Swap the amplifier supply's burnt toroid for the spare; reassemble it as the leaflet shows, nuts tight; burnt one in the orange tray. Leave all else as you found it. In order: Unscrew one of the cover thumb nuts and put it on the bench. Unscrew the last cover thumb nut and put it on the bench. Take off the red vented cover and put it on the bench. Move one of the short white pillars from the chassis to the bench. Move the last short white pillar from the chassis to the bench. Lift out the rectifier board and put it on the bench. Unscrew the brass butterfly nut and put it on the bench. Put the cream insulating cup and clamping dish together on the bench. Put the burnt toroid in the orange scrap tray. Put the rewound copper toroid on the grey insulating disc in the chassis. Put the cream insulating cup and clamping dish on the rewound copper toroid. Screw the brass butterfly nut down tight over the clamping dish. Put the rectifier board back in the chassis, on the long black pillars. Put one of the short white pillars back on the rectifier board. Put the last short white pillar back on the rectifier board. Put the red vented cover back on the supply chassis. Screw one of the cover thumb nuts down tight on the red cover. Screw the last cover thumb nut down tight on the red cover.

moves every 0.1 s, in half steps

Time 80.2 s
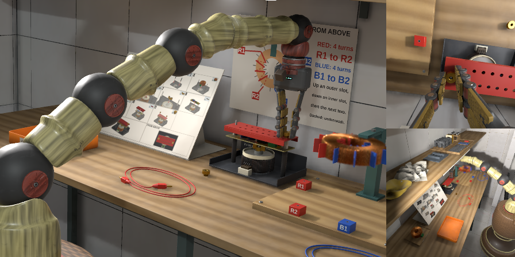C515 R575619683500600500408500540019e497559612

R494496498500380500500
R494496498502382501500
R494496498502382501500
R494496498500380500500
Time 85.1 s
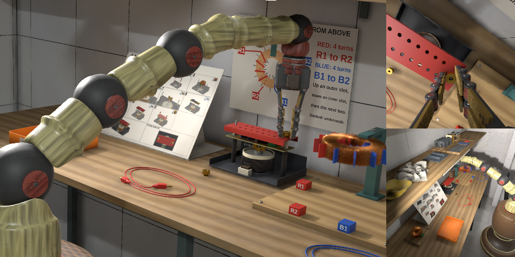C515 R575619684500600500600500491019e497559612

R494496495500406500500
R494496495500382500500
R495496496500380500500
R495496496500380500500
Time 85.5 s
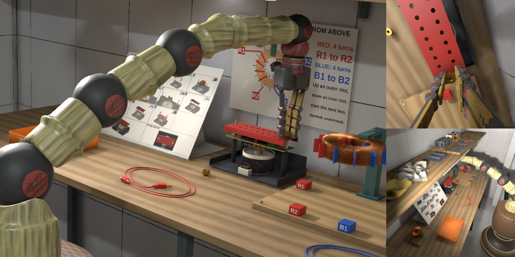C515 R575619683500600500581500559019e497559612

R495496496502380501500
R495496496502380501500
R497496497502380501500
R497496497500382500500
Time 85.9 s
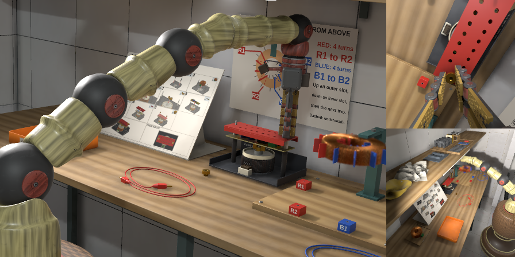C515 R575619683500600500509500600019e497559612

R497496497500382500500
R496496499500382500500
R496496499502382501500
R496496499502382501500
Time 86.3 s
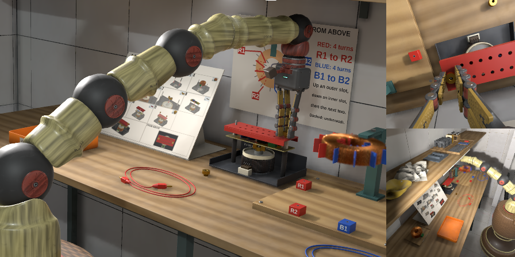C515 R575619683500600500433500574019e497559612

R496496499502380501500
R496496499502380501500
R494496501502382501500
R494496501502382501500
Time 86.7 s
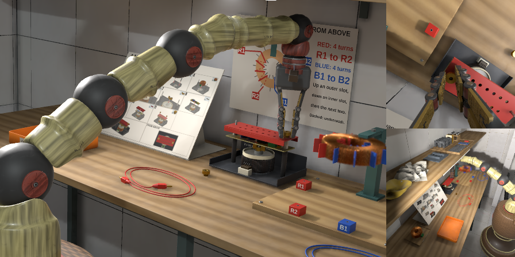C515 R575619683500600500400500499019e497559612

R494496501502382501500
R494496501502382501500
R493496499502382501500
R493496499502380501500
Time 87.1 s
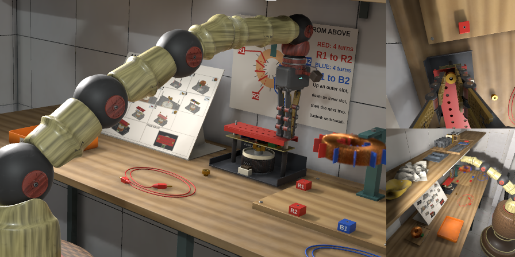C515 R575619683500600500426500433019e497559612

R493496499502380501500
R493496499500382500500
R491496498500388500510
R491496498500412500500
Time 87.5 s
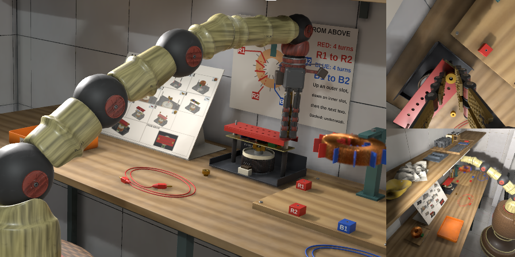C515 R575619683500600500510500401019e497559612

R491496498499444502500
R491496498499472502500
hold
hold
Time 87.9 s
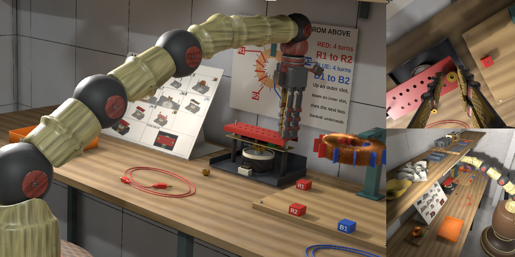C515 R574618684500600500536500407029e497559613

hold
R498498496
hold
hold
hold
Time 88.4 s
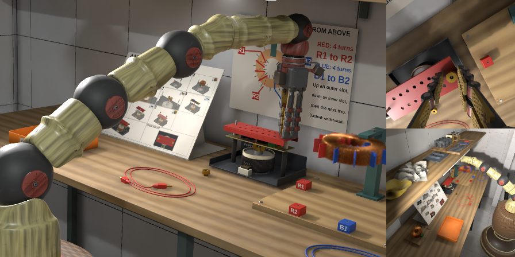C515 R575619684500600500536500407029e497560613

R497498497501546498500
R497498497501594498500
R498496496500618500500
R498496496500618500500
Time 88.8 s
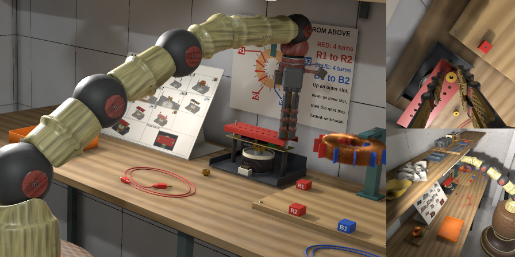C515 R575619684500600500485500401029e497559612

R498498496500618500500
R495498496500618500500
R497496497500618500500
R497496497500618500500
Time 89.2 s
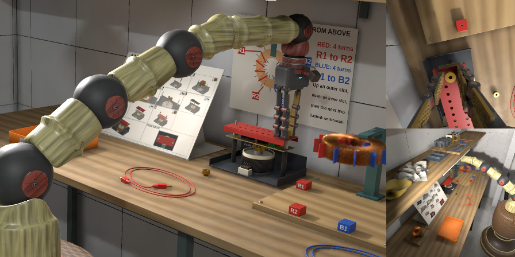C515 R575619684500600500416500445029e497559612

R498498496498618499500
R497498495498618499500
R495498496500618500500
R495496496500618500500
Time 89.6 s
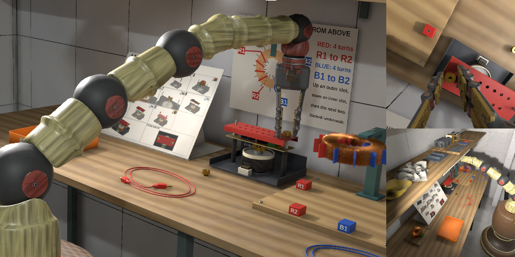C515 R575619683500600500403500525029e497559612

R498496496500618500500
R498496496500618500500
R495498496500618500500
R495498496500618500500
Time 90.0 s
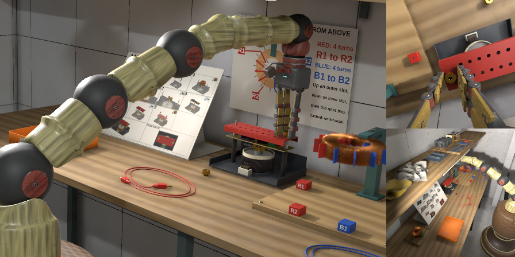C515 R575619683499600500454500589029e497559612

R495496496498618499500
R497496497498618499500
R496498499500618500500
R497498497501620498500
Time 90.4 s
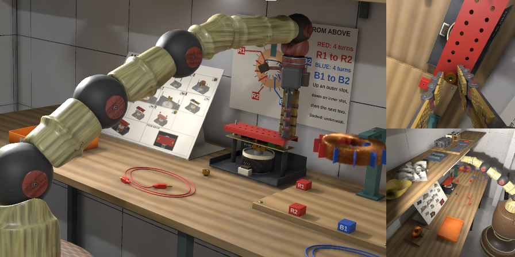C515 R575619683500600500535500594029e497559612

R495496496501620498500
R495496496500618500500
R497496497500618500500
R498498499500612500481
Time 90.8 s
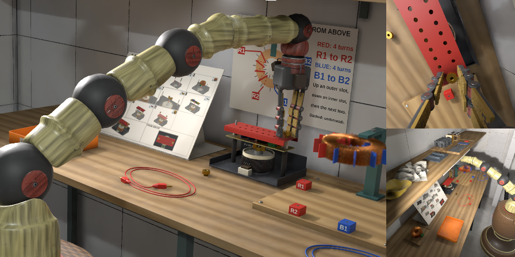C515 R574619683500600500593500536029e497559612

R497496497500588500500
R495498496500556500500
R497498497500528500500
hold
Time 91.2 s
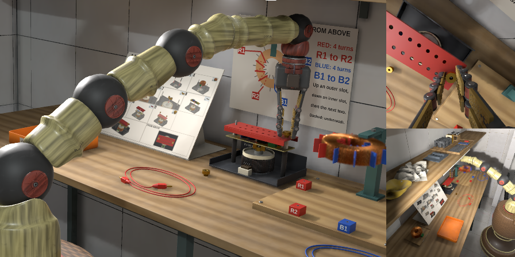C515 R575619683500600500600500491020e497559612

hold
hold
hold
hold
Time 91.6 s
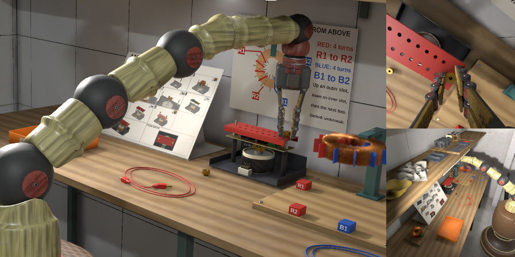C515 R575619683499600500600501490019e497559612

R494496498500452500500
R494496498501406498500
R494496498501382498500
R494496498500380500500
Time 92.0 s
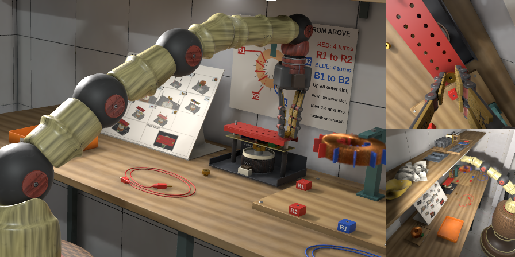C515 R575619683500600500592500540019e497559612

R494496498500378500500
R494496498500378500500
R494496498500378500500
R494496498502380501500
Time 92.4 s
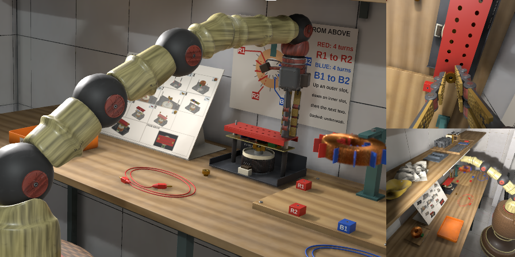C515 R575619683500600500531500595019e497558612

R494496498502380501500
R494496498500378500500
R494496498500378500500
R494496498500380500500
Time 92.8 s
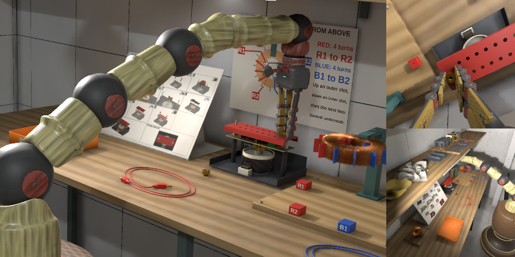C515 R575619683500600500450500587019e497558612

R494496498500380500500
R494496498500378500500
R496496499500378500500
R496496499500380500500
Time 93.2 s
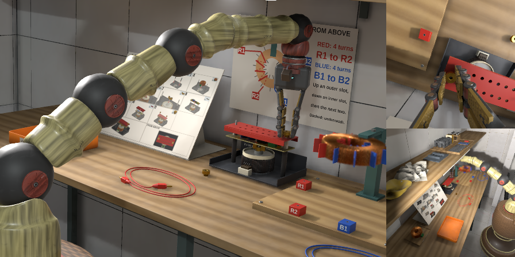C515 R575619683500600500402500521019e497559612

R496496499500380500500
R496496499500380500500
R494496498500380500500
R493496499500380500500
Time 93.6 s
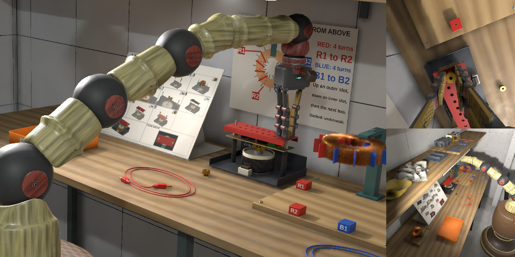C515 R575619683500600500419500441019e497559612

R493496499499380502500
R493496499499382502500
R493496499500382500500
R494496498502386501510
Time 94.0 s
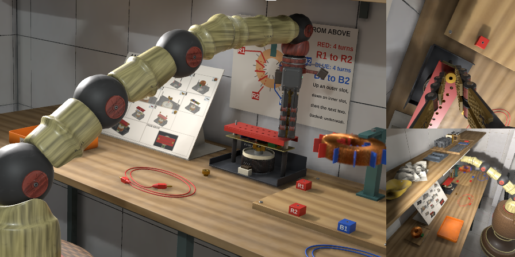C515 R575619683500600500490500401019e497559612

R494496498502412501500
R494496498500444500500
R493496499500472500500
hold
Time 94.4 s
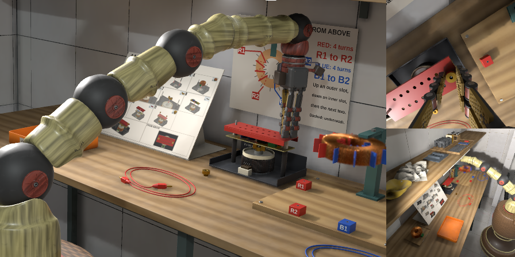C515 R575618683500600500534500406022e497559613

hold
hold
R498498496
hold
